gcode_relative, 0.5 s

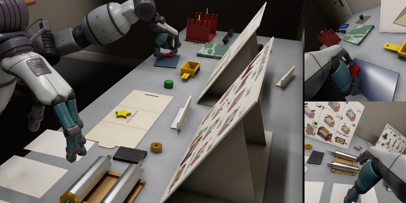R 653 98 915, 0 0 -100, 100 0 0, 119, tips 21 -14 152, 30 130 154, 6 130 155. L 281 922 807, 0 0 -100, -10 -99 0, 20, tips 24 -30 133, 25 -86 135, 9 -54 83. Camera 1214 -277 1299, -58 70 -42, 76 65 4

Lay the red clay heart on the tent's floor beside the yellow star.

T1 G91 G1 X0.0 Y0.1 Z0.0
T2 G91 G1 X25.7 Y-39.6 Z58.5 A-0.3 B0.1 C-7.4 S16.6
T2 M100 (middle) 0.0 -0.9 -1.5
